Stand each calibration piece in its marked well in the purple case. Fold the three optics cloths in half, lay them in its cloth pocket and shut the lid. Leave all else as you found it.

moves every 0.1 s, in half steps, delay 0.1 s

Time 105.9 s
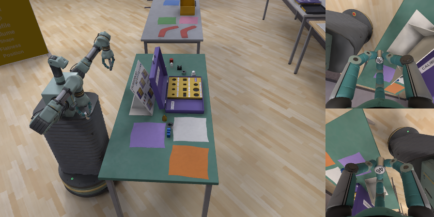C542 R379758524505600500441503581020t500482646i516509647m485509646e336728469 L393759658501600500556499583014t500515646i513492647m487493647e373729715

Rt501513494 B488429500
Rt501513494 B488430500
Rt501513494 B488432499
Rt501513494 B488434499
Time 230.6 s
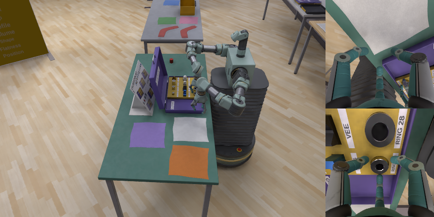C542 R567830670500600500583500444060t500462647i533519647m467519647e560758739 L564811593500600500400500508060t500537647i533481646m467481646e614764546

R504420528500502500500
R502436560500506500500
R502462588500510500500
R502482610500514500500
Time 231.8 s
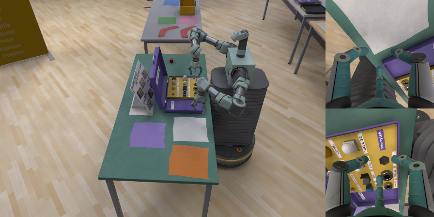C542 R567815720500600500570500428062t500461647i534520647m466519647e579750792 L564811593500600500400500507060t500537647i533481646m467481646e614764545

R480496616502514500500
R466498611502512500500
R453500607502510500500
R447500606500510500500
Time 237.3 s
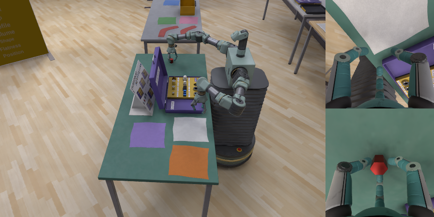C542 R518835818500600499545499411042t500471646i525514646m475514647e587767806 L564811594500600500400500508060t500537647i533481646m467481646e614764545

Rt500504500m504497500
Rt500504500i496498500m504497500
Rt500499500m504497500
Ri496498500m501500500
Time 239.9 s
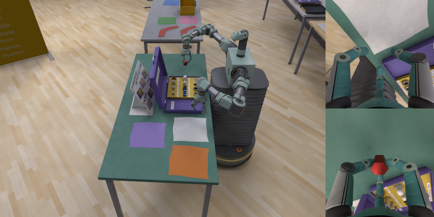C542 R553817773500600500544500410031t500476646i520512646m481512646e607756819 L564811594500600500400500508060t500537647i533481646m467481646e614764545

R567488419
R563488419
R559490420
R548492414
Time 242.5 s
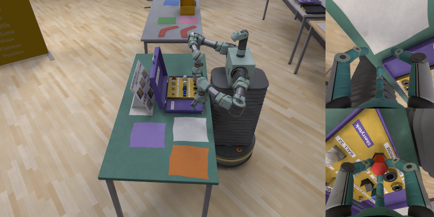C542 R570824706500600500544501410031t500476646i520512646m481512646e568757776 L564811593500600500400500507060t500537647i533481646m467481646e614764545

hold
hold
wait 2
R502500502
R502502502500502500500
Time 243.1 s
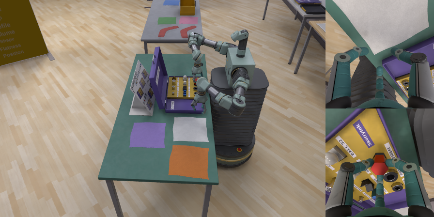C542 R569824707500600500544501410031t500476646i520512646m481512646e568757776 L564811593500600500400500508060t500537647i533481646m467481646e614764545

R502504502
R502504502
R502506502
R502508502
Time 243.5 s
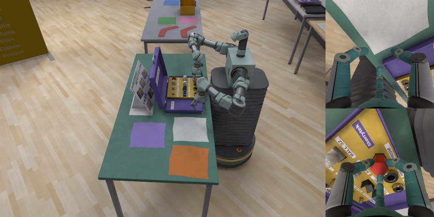C542 R569826707500600501543501410031t500476646i520512646m481512646e567758776 L564811593500600500400500508060t500537647i533481646m467481646e614764545

R502508502
R502508502
R502508502
R502508502
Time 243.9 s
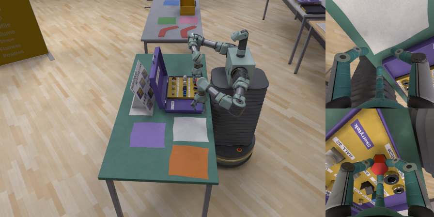C542 R569828707500600500543501410031t500476646i520512646m481512646e567759776 L564811593500600500400500508060t500537647i533481646m467481646e614764545

R502508502
R502508502
R502506502
R502504502
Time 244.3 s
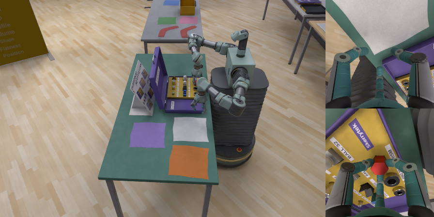C542 R569830707500600500543501410031t500476646i520512646m481512646e567761776 L564811593500600500400500508060t500537647i533481646m467481646e614764545

R502504502
R502504502
R502504502
R502504502
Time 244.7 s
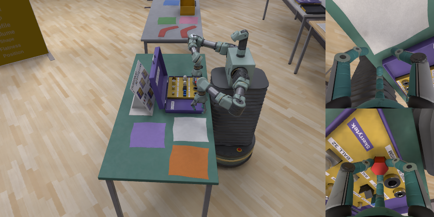C542 R569831707500600500543501410031t500476646i520512646m481512646e567762776 L564811593500600500400500508060t500537647i533481646m467481646e614764545

hold
R502500502i482492492
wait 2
Rt500507497i490496496m510495496
Rt500499500i500499500m501500500
Rt500498500i501501500m499501500
Rt500497500i502501500m498501500
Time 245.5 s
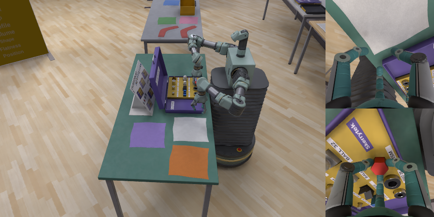C542 R569831707500600500543501410034t500474646i521513646m480513647e567762776 L564811593500600500400500508060t500537647i533481646m467481646e614764545

Rt500497500i503502500m497502500
R502498502t500494500i506503500m493504500
Rm493503500
Ri504502500
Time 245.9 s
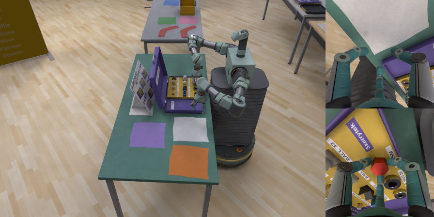C542 R569832707500600501543501410046t500469646i526516646m474516647e567762776 L564811593500600500400500508060t500537647i533481646m467481646e614764546

R502494502t500501500i501500500m499499500 L504498500t500496500i497502500m503502500
R502478502t500501500m501499500 L507502485t500495500i496502500m504502500
R502458500 L514510469t500495500m504502500
R500434498 L520518444t500497500i496502500m504502500
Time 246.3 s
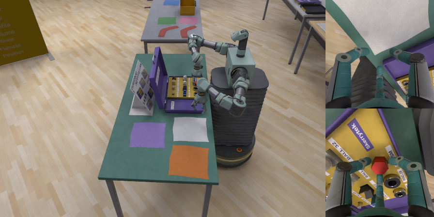C542 R569828707500600500543500410047t500469646i527516646m473516647e567760776 L565812591500600500400500508052t500533647i530483646m471483646e617766545

R496424494500498500500 L527524430t500496499i495503499m505503499
R485432483500488500500 L527526428t500499500i498501500m502501500
R474450472500476500500 L524522438t500494498i494504498m506504498
R461470463500468500500 L517516455t500501501i501500501m499500501
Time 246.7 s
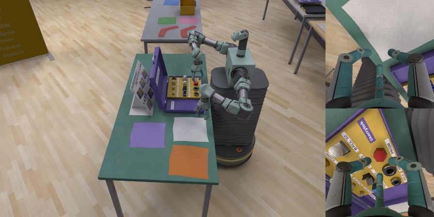C542 R567816704500600500549501413046t500469646i527516646m473516647e568751774 L569817578500600501400500507043t500529646i526485646m475485646e628771542

R455482459500464500500 L512510469498500500500t500502501
R455488457500464500500 L507504483t500503501
R455488455498464500500
R455488453498464500500
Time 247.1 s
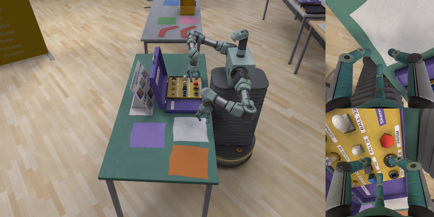C542 R558814696500600500568500426046t500469646i527516646m473516647e566748765 L571819574500600500400500507046t500531647i527485647m473485647e632773541

R455488453498464500500
R457492451500462500500
R454494447500462502500
R454498443500464502500
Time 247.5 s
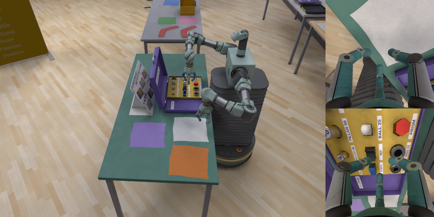C542 R549813686501600500583500445046t500469646i527516646m473516647e564747755 L571818574500600500400500507046t500531647i527485647m473485647e632773541

R456502439498464502500
R456506437498464500500
R455508435500464500500
R455506435500464502500
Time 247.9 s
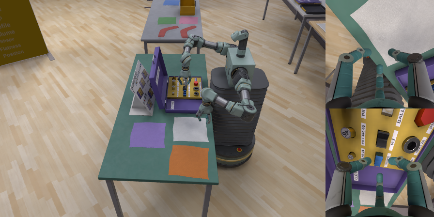C542 R540814674501600500594499465046t500469646i527516646m473516647e562748741 L571818574500600500400500507046t500531647i527485647m473485647e632773541

R458506437500464502500
R462506444498468502500
R467504454498472502500
R476502468498480502500
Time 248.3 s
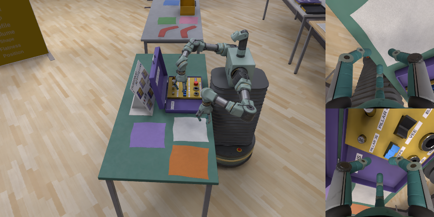C542 R532815663501600500599499486046t500469646i527516646m473516647e563750727 L571819574500600500400500507046t500531647i527485647m473485647e632773541

R484500477500486502500
R493500488500492500500
hold
hold
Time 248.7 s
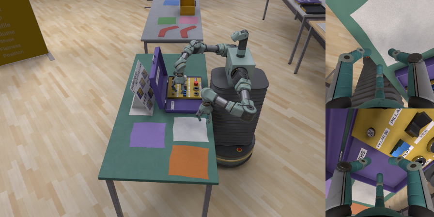C542 R530816660501600500600499493046t500469646i527516646m473516647e563751722 L571818574500600500400500507046t500531647i527485647m473485647e632773541

hold
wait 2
L502496504 B500501500
L502496506 B500502500
L503496508 B500503500
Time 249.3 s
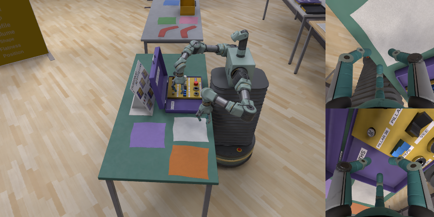C542 R530816660500600500600500493046t500469646i527516646m473516647e563751721 L571818574500600500400500507046t500531647i527485647m473485647e631773541

L503498510 B500504500
L503498512 B500505500
L503498514 B500505500
L503496516 B500506500
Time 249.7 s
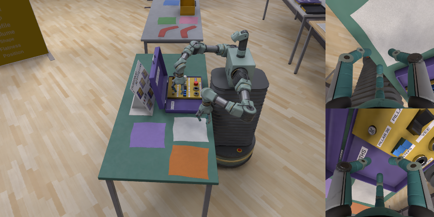C542 R530816658500600500600500493046t500469646i527516646m473516647e563751720 L571819573500600500400500507046t500531647i527485647m473485647e630772539

L503496518 B500507500
L503496520 B500508500
L503496520 B500508500
L504496522 B500509500
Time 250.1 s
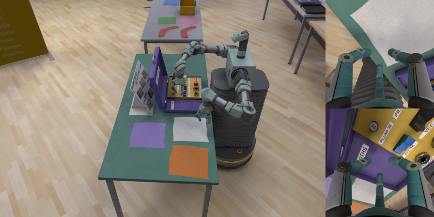C542 R530816655500600500600500493046t500469646i527516646m473516647e563751716 L571818573500600500400500507046t500531647i527485647m473485647e629772536

L504496524 B500510500
L504498526 B500510500
L506498528 B500511500
L504496530 B500512500
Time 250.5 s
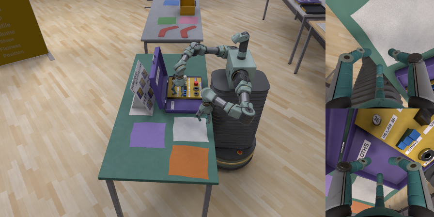C542 R529816650500600500600500493046t500469646i527516646m473516647e563751712 L571818573500600500400500507046t500531647i527485647m473485647e626771532

L504496530 B500512499
L504498530 B500513499
L504498532 B500514500
L504496534 B500514500
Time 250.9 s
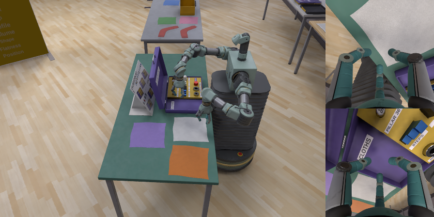C542 R529816645500600500600500492046t500469646i527516646m473516647e562751706 L571818573500600500400500508046t500531647i527485647m473485647e622770527

L504496534 B500514500
L505496536 B500515500
L505498538 B500515500
L505498538 B500516500
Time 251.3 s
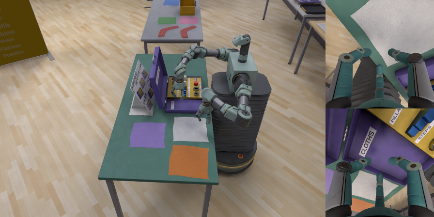C542 R529816639500600500600500492046t500469646i527516646m473516647e562751700 L571818573500600500400500508046t500531647i527485647m473485647e617768522

L505496540 B500516500
L507496538e473484510 B500517500
L507496540 B500517500
L505498540 B500517500
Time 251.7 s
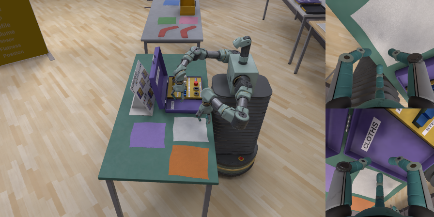C542 R528816632501600500600500492046t500469646i527516646m473516647e561751693 L571818573500600500400500508046t500531647i527485647m473485647e612766517

L505498542 B500517500
L505498542 B500517500
L505496542 B500517499
L505496542 B500518499
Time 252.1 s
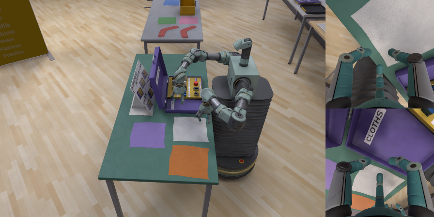C542 R528816625500600500600500492046t500469646i527516646m473516647e561751686 L571818573500600500400500508046t500531647i527485647m473485647e604764512

L505496542 B500518500
L505498542 B500518500
L505498544 B500517500
L505498544 B501517500
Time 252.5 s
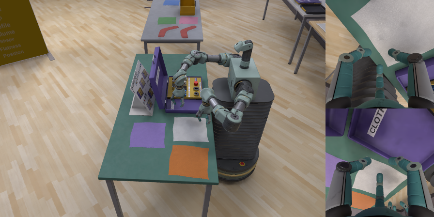C542 R527816617500600500600500492046t500469646i527516646m473516647e560751678 L571818573500600500400500508046t500531647i527485647m473485647e596762508

L507498542 B501518500
L505496542 B500518500
L505496540 B500517500
L507496540 B500517500
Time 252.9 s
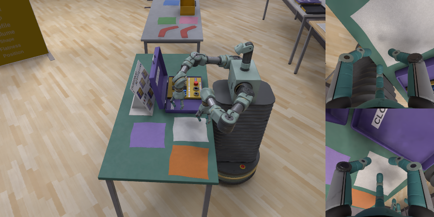C542 R526816609501600500600499492046t500469646i527516646m473516647e560751670 L570818573500600500400500508046t500531647i527485647m473485647e588760506

L505498542 B500517500
L505498540 B500516499
L505498538e466490531 B500516499
L505496538 B500516500
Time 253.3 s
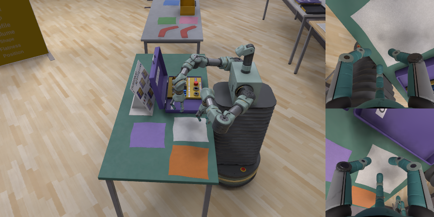C542 R526816603500600500600500492046t500469646i527516646m473516647e559751664 L570818573500600500400500508046t500531647i527485647m473485647e580759504

L505496538 B500515500
L505498536 B500515500
L505498536 B500514500
L504498534 B500514500
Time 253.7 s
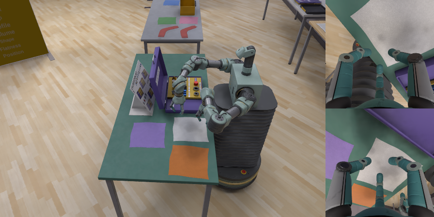C542 R525816596500600500600500492046t500469646i527516646m473516647e559751657 L570818573500600500400500508046t500531647i527485647m473485647e573758504

L504498534500498500500 B500513500
L504498532 B500513500
L504496530 B500512500
L506496528 B500512500
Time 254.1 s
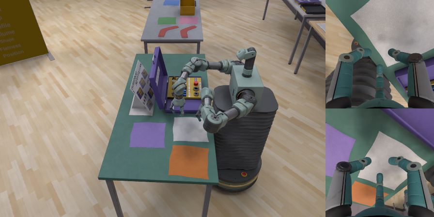C542 R525816590501600500600500492046t500469646i527516646m473516647e558751652 L570818573500600499400500507046t500531647i527485647m473485647e568758504

L506496528 B500511500
L504498526 B500510500
L504498524 B500510500
L504498524 B500509500
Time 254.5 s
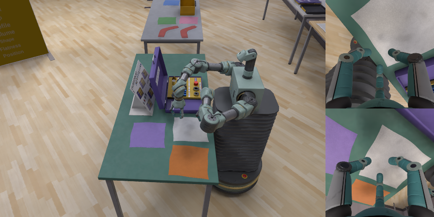C542 R524816586500600500600500492046t500469646i527516646m473516647e558751647 L571818573500600500400500507046t500531647i527485647m473485647e564758504

L503498520 B500508500
L503498520 B500507500
L503498518 B500507499
L503498516 B500506500
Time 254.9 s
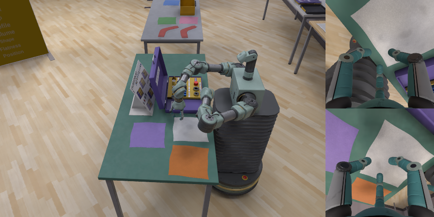C542 R524816582500600500600500492046t500469646i527516646m473516647e558751644 L571818573500600500400500507046t500531647i527485647m473485647e561758505

L503496514 B500505500
L503496512 B500504500
L503496512 B500504500
hold
